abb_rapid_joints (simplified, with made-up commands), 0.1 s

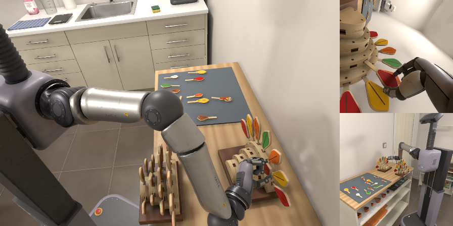R joints 153 72 -83 77 -65 103 -19, 214 -666 148, 70 -65 -30, 69 52 51, 19, tips 13 17 104, 12 60 105, 5 37 56, -9 35 50. Torso joints 823. Base. Camera -202 -658 712, 62 42 -67, 48 -87 -11
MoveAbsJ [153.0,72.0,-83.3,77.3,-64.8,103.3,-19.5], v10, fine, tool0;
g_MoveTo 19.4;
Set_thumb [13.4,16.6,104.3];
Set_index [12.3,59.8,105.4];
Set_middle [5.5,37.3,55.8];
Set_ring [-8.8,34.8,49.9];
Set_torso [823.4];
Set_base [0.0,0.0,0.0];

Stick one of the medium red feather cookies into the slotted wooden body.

MoveAbsJ [153.2,73.5,-81.4,76.9,-65.5,102.5,-20.9], v80, fine, tool0;
g_MoveTo 4.3;
Set_thumb [13.3,22.9,103.3];
Set_index [12.7,53.3,104.2];
Set_middle [5.5,37.4,55.2];
Set_base [-0.1,-0.1,0.0];
